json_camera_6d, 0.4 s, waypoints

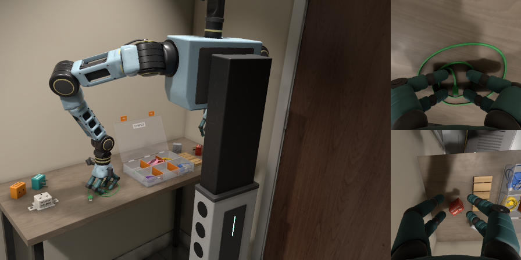R 72 21 1702, -8 94 32, -74 16 -65, 40, tips 19 -28 131, 19 28 131, -19 28 131, -19 -28 131. L -376 254 1359, -8 94 33, 53 -24 82, 25, tips 19 22 109, 19 -19 108, -19 -20 108, -19 20 109. Base. Camera 1465, 8 -94 -33
{"right": {"position": [0.072, 0.021, 1.702], "rotation": [0.666, 0.293, -0.685, -0.741, 0.160, -0.652], "gripper": 0.040, "thumb": [0.019, -0.028, 0.131], "index": [0.019, 0.028, 0.131], "middle": [-0.019, 0.028, 0.131], "ring": [-0.019, -0.028, 0.131]}, "left": {"position": [-0.376, 0.254, 1.359], "rotation": [-0.846, -0.243, 0.474, 0.526, -0.239, 0.816], "gripper": 0.025, "thumb": [0.019, 0.022, 0.109], "index": [0.019, -0.019, 0.108], "middle": [-0.019, -0.020, 0.108], "ring": [-0.019, 0.020, 0.109]}, "base": [0.000, 0.000, 0.000]}

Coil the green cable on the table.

{"right": {"position": [0.072, 0.021, 1.702], "rotation": [0.666, 0.294, -0.685, -0.741, 0.158, -0.653], "gripper": 0.040, "thumb": [0.019, -0.028, 0.131], "index": [0.019, 0.028, 0.132], "middle": [-0.019, 0.028, 0.131], "ring": [-0.019, -0.028, 0.131]}, "left": {"position": [-0.374, 0.228, 1.348], "rotation": [-0.903, -0.211, 0.374, 0.421, -0.265, 0.868], "gripper": 0.010, "thumb": [0.019, 0.015, 0.105], "index": [0.019, -0.009, 0.103], "middle": [-0.019, -0.010, 0.103], "ring": [-0.019, 0.009, 0.103]}, "base": [0.000, 0.000, 0.000]}
